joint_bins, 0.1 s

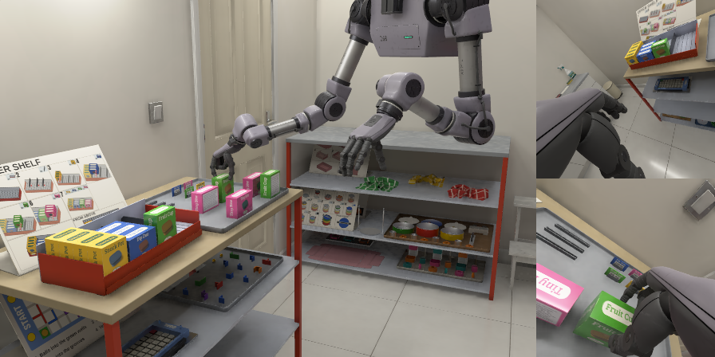R joints 12 12 64 -22 -57 65, 506 -459 98, -1 0 -100, 55 -84 0, 31, tips 15 15 124, 23 78 125, 5 43 74, -11 40 66, -27 38 60. L joints -13 3 133 2 -82 2, 380 280 268, 0 0 -100, -100 0 0, 96, tips 15 12 123, 26 -105 124, 5 -106 125, -16 -106 122, -40 -102 103. Torso joints 737. Base. Camera 1092 1321 558, -39 -89 -25, -92 40 -1

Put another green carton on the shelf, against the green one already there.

128 128 127 128 129 128 71 128 129 128 128 128 128 128 128 128 128 128 128 128 128 128 128 128 128 128 128 128 255 128 128 128 128 128 128 128 128 128 128 128 128 128 128 128 128 128 128 128
